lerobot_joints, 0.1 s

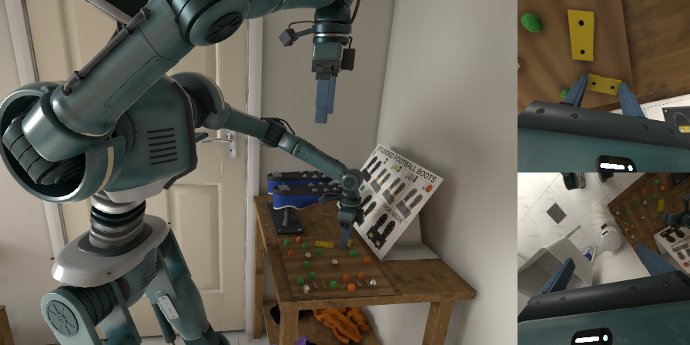R joints 129 2 -97 71 128 -97 69, 413 52 487, 0 0 -100, 0 100 0, 110. L joints 54 56 -76 70 78 -67 5, 480 427 20, 1 -2 -100, 15 99 -1, 55. Torso joints 439. Base. Camera 475 -613 583, -26 91 -32, 96 28 2
{"right_j1.pos": 128.6, "right_j2.pos": 1.8, "right_j3.pos": -97.4, "right_j4.pos": 71.3, "right_j5.pos": 128.4, "right_j6.pos": -97.1, "right_j7.pos": 69.4, "right_grip.pos": 100, "left_j1.pos": 53.9, "left_j2.pos": 56.4, "left_j3.pos": -76.4, "left_j4.pos": 69.7, "left_j5.pos": 77.8, "left_j6.pos": -66.6, "left_j7.pos": 4.6, "left_grip.pos": 50, "t1.pos": 438.6, "forward.pos": 0.0, "left.pos": 0.0, "turn_left.pos": 0.0}

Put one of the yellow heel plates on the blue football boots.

{"right_j1.pos": 128.7, "right_j2.pos": 1.8, "right_j3.pos": -97.4, "right_j4.pos": 71.3, "right_j5.pos": 128.5, "right_j6.pos": -97.1, "right_j7.pos": 69.4, "right_grip.pos": 100, "left_j1.pos": 54.3, "left_j2.pos": 57.3, "left_j3.pos": -76.0, "left_j4.pos": 71.1, "left_j5.pos": 78.4, "left_j6.pos": -67.5, "left_j7.pos": 4.7, "left_grip.pos": 41, "t1.pos": 438.5, "forward.pos": 0.1, "left.pos": -0.1, "turn_left.pos": 0.0}
